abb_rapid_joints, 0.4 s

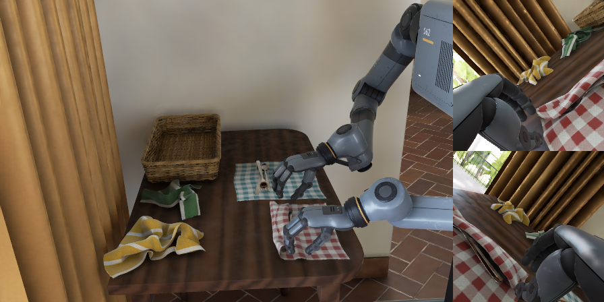R joints 15 37 -69 110 -36 -63 86, 475 -20 41, 40 5 -91, 91 13 41, 26, tips 17 26 123, 25 68 124, 6 68 124, -14 68 121. L joints -19 43 -29 117 -23 -28 59, 481 218 44, 40 -8 -91, -90 14 -41, 26, tips 17 -25 124, 25 -68 125, 6 -68 125, -14 -68 121. Torso joints 659. Base. Camera 647 1064 648, -1 -92 -40, -100 3 -4
T_ROB_R: MoveAbsJ [14.9,36.8,-69.4,110.2,-35.8,-62.5,85.7], vmax, fine, tool0;
T_ROB_R: g_MoveTo 26.0;
T_ROB_R: Set_thumb [16.6,25.6,123.4];
T_ROB_R: Set_index [25.4,68.1,124.3];
T_ROB_R: Set_middle [5.6,68.2,124.2];
T_ROB_R: Set_ring [-14.5,68.3,120.7];
T_ROB_L: MoveAbsJ [-18.7,43.4,-28.7,117.5,-23.1,-28.5,59.1], vmax, fine, tool0;
T_ROB_L: g_MoveTo 26.5;
T_ROB_L: Set_thumb [16.9,-25.1,123.8];
T_ROB_L: Set_index [25.4,-68.2,125.0];
T_ROB_L: Set_middle [5.6,-67.9,124.7];
T_ROB_L: Set_ring [-14.5,-68.0,121.1];
Set_torso [659.3];
Set_base [0.0,0.0,0.0];

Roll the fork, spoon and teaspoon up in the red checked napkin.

T_ROB_R: MoveAbsJ [15.5,40.2,-67.3,117.9,-23.8,-66.5,78.2], vmax, fine, tool0;
T_ROB_R: g_MoveTo 26.3;
T_ROB_R: Set_thumb [16.7,25.7,123.4];
T_ROB_R: Set_index [25.6,68.4,124.2];
T_ROB_R: Set_middle [5.6,67.6,124.5];
T_ROB_R: Set_ring [-14.4,68.4,120.7];
T_ROB_L: MoveAbsJ [-16.4,54.9,-30.4,124.8,-9.5,-36.9,57.7], vmax, fine, tool0;
T_ROB_L: Set_thumb [16.8,-24.9,123.6];
T_ROB_L: Set_index [25.1,-68.1,125.0];
T_ROB_L: Set_middle [5.6,-68.2,125.4];
T_ROB_L: Set_ring [-14.3,-68.3,121.5];
